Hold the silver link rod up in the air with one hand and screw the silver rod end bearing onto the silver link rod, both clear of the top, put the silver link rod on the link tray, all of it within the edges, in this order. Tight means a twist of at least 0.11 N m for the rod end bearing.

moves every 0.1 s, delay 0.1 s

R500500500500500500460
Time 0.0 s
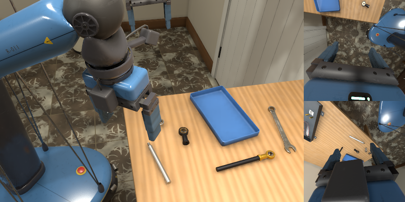C544 R492599335515599504414511550094e410569347 L502609439510599492401509487094e420575448

R500500500500500500460
R500499500500500500460
R500499500500500500460
R500500500500500500462
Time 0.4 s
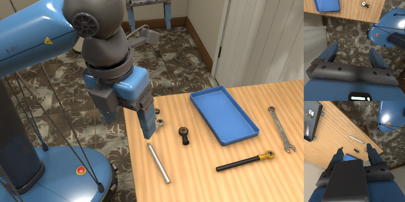C544 R492599335515599504414511550060e410569347 L502609439510599492401509487094e420575448

hold
hold
hold
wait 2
R501503501497490500500 L504507490496505502460
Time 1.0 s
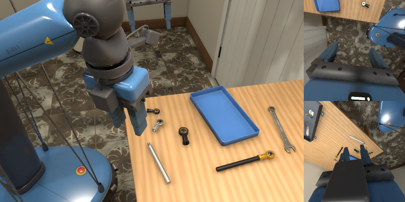C544 R492599335515599504414511550036e410569347 L502609439510599492401509487094e420575448

R504508501493478501500 L509516478492511505460
R507513501489467502500 L514524464486518508460
R509515502486458503500 L517528453480522509500
R509516502486455505500 L516526447476523509463
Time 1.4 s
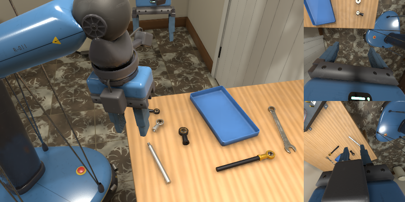C544 R494604335512599497401512512036e411568348 L506618427497597476400499508076e432575448

R508515502486454506500 L513521445474521509500
R507514502486454507500 L511513447472518508500
R506513503486454508500 L509508451472515506500
R506512503486454510500 L506506463479510504500
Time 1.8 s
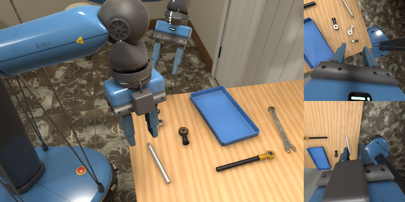C544 R498611336509598482418497443036e414567351 L512626403473579444408496539046e451572445

R506512503486454511500 L504506477486505503500
R506511504487455512500 L502504489
R506510504486455514500 L500501497498500500500
R506509505486456515500 L499499500
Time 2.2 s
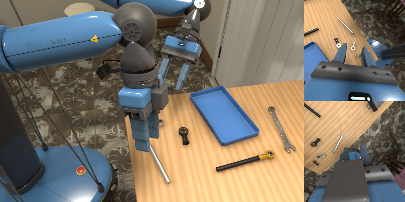C544 R501616338509594468477471407036e416566355 L514628395465567434411499546046e457570444

R505509505486456516500
R505509505486456517500
R506508506486457517500
R506507507486458518500
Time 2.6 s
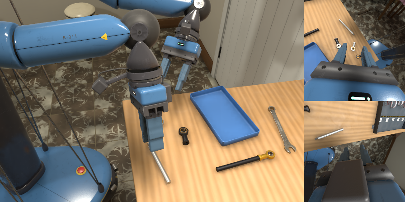C544 R503620340512588455548455425036e417566358 L513628395466567434411500546046e456570444

R505507507485459520500
R506507508484459521500
R506508509484459521500
R505508509484460522500
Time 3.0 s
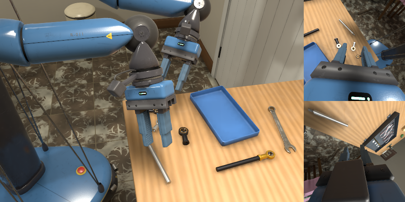C544 R506624343518581444593467482036e418565361 L513628395466567434411500546046e457570444

R505509509484462522500
R504509508487471517500
R503508506492481511500
R502504503496491505500
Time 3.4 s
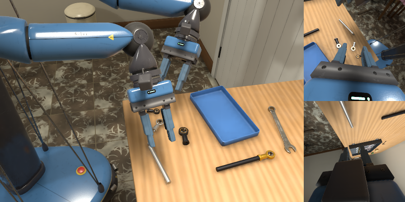C544 R508628347525575438594497534036e419564364 L513628395466567434411500546046e456570444

hold
hold
hold
R499502500 L500502500
R499509500e499510499 L500509500e500509500
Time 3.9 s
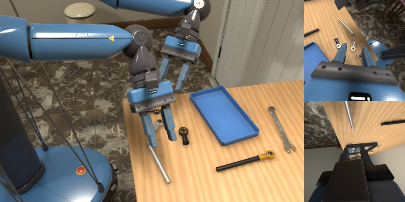C544 R509629347526574438592500539036e419564364 L513628395466567434411500546046e457570444

R500517500e499519499 L500517500e499519500
R500521500e500523500 L500521500e499523500
R501521500e500521500 L500521500e500521500
R500519500e499521500 L500519500e499521500
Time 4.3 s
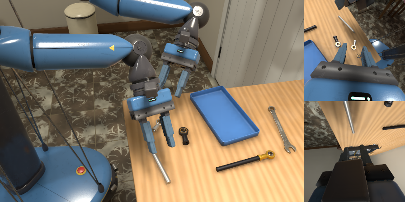C544 R509637347526574438592500539036e419573364 L513636395466567434411500546046e457579444

R500512500e499515499 L500512500e499514500
hold
hold
hold
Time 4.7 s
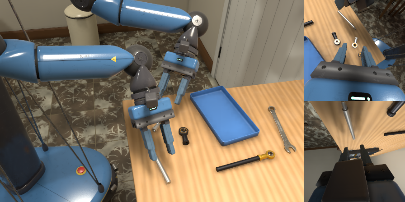C544 R509641347526574438592500539036e419577364 L513641395466567434411500546046e456583444

hold
hold
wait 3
R501508497
R502517494
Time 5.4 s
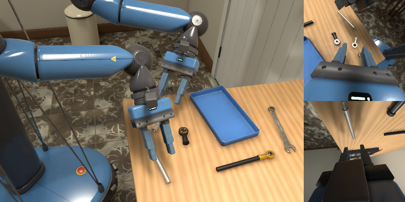C544 R509642347526574438592500539036e419576364 L513641395466567434411500546046e457583444

R503521493
R503523493
R502520496501500500500
R501515499
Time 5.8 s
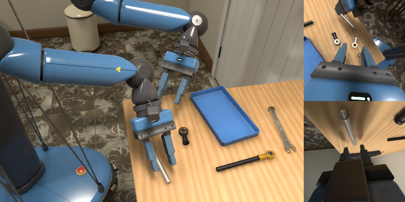C544 R510651344526574438592500538036e425573364 L513641395466567434411500546046e457583444

R500509500
R500505500500500500464
hold
hold
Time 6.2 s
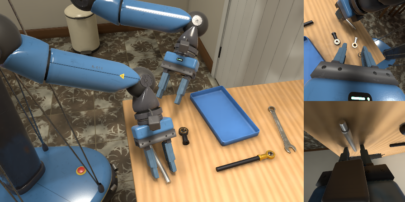C544 R510655344526574438592500538036e428571365 L513641395466567434411500546046e457583444

hold
hold
hold
hold
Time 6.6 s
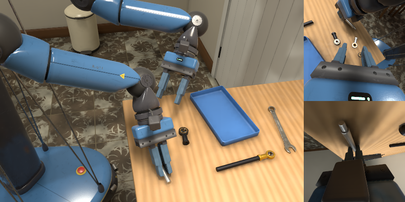C544 R510655344526574438592500538011e428571365 L513641395466567434411500546046e457583444

hold
R502490501502500498500
R507479502506502495500
R521476507515505485500
R534478511524508476500 L498499499
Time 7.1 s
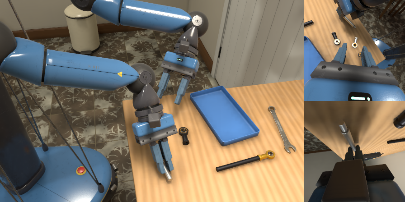C544 R513649345530577443593491536011e422575362 L513641395466566434411500546046e457583444

R539480511528509472500 L494497493500503500500
R541481510528509471500 L491497488499505500500
R539480507528509471500 L492502489499504499500
R535476504527509472500 L494508492500503500500
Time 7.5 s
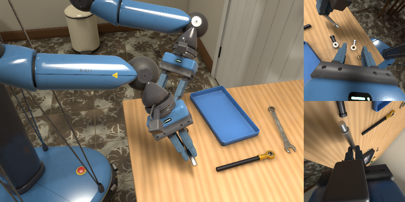C544 R530641350557577470582443509011e419577358 L511640391463566435413500550046e456583443

R525478501521507478500 L496507496
R515484499513504485500
R507492500506502492500
hold
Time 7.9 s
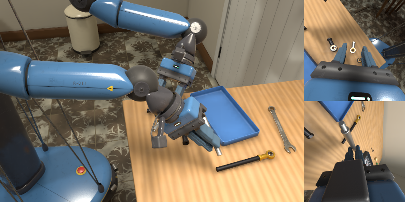C544 R540633350575564483562423484011e418578355 L509642390461566436414500552046e456583442

hold
hold
hold
L498507496
L496515492
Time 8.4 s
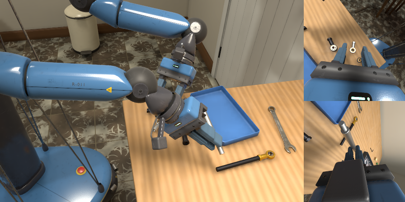C544 R540633350576563483561422484011e418578355 L509643389461566436414500552046e456583442

L494519492
L495520493
L498517495
R500499500 L499513498
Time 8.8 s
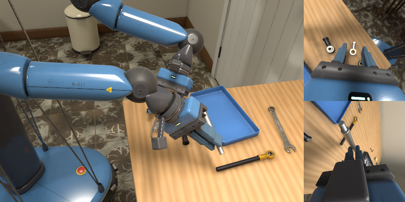C544 R540633350576563483561422484011e418578355 L507652386461566436414500552046e459582441

L499508500
L499505500501500499460
L500502500501500499460
L500500500500500500460
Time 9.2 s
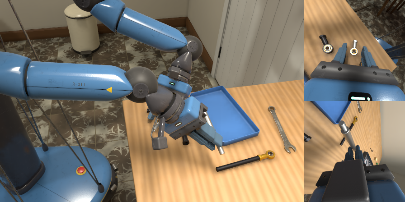C544 R540633350576563483561422484011e418578355 L507655386462567436414500552046e459582440

hold
L500500500500500500461
hold
hold
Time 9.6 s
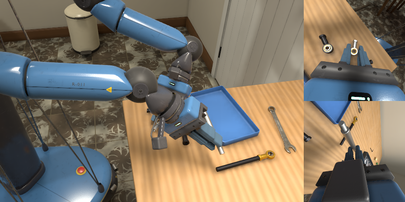C544 R540633350576563483561422484011e418578355 L507655386461567436415500552023e460582440

hold
hold
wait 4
R501501497 L503487500502496502500
R502502495501500500500 L508473500505492506500
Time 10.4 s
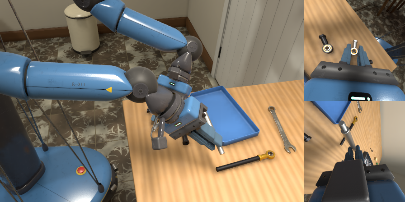C544 R541633349576563483561422484011e418578355 L508653386462567436413498549023e458582441

R500500498 L516461500511483513500
R498497503 L524452500517474520500
R498497504 L527450500519468524500
R499499502 L526453500520464524500
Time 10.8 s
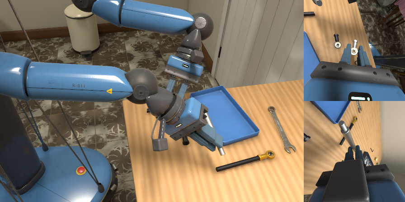C544 R540632350576563484561422483011e418578355 L517633386466572439407466511023e460582440

L524457499520462524500
L522461497518462523500
L518472493514470517500
L512486490509480511500
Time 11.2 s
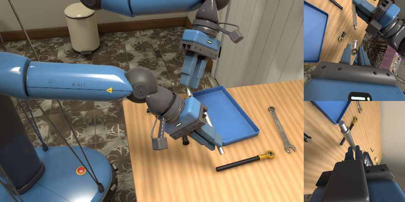C544 R540633350576563484561422483011e418578355 L527617384474578444431444454023e465579438

L508496488504489506500
L505503489
L503503493
hold
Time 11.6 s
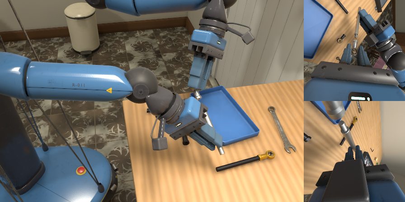C544 R540633350576563484561422483011e418578355 L530617380475579444439442445023e468577436

hold
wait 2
L500501498
L501503496501501501500
L501502496
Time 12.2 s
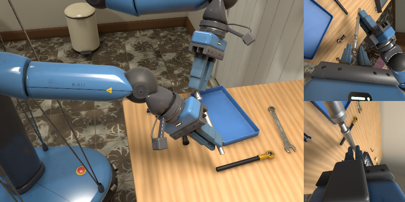C544 R540633350576563484561422483011e418578355 L530617379475579444439442445023e469577435

L501501497
L501500498
L501500499
L500500499
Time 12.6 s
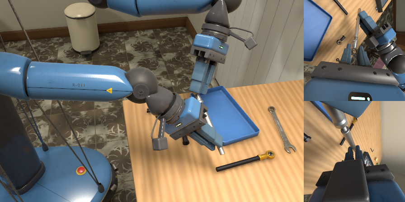C544 R540633350576563484561422483011e418578355 L530618378474579445439442445023e470576435

L500500499500500498500
L500500498503503493500
L500500498506507486500
L500500499508511480500
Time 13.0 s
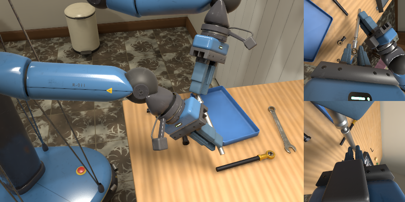C544 R541633350576563484561422483011e418578355 L531618378478583449433449446023e467577434

L499500499509513476500
L498500499510513474500
L498500499510514474500
L499500499510514474500
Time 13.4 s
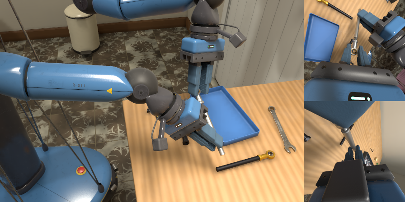C544 R540633349576563484561422483011e418578355 L530618377503593464411486456023e457582433

L499500499510514475500
L499500499509512477500
L499500499508510481500
L499499501504507489500
